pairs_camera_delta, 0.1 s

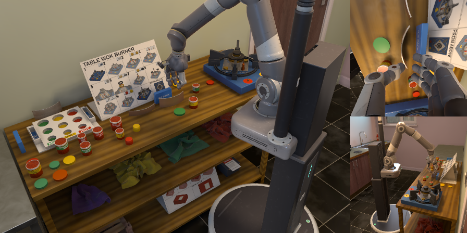R 11 -170 1708, -2 73 69, -46 -62 64, 17, tips 0 -21 176, 30 19 178, 0 19 178, -30 19 178. Base. Camera 1010, -4 -80 -60

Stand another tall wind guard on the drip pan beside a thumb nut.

position x=-17 y=+28 z=-11 rotation rx=-0.2 ry=+0.1 rz=+0.6 grip=+1 thumb thumb_x=+0 thumb_y=+0 thumb_z=+0 index index_x=+0 index_y=+0 index_z=+0 middle middle_x=+0 middle_y=+0 middle_z=+0 ring ring_x=+0 ring_y=+0 ring_z=+0 | base forward=+0 left=+0 turn_left=+0.0
